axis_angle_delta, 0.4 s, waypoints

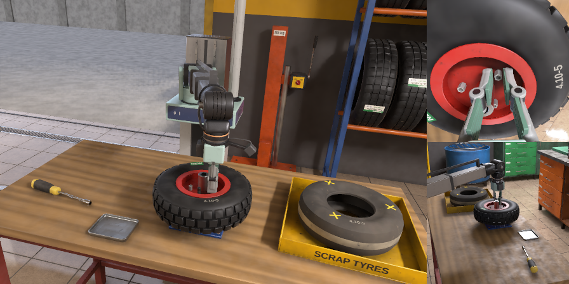R 849 272 127, 0 0 -100, 99 14 0, 14. Base. Camera 1614 427 586, -90 -19 -39, -23 97 5

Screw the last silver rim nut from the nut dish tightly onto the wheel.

position: 0.0 0.0 0.0; rotation: -0.01 0.07 -1.00 0.1; gripper: 0.0
base: 0.0 0.0 0.0
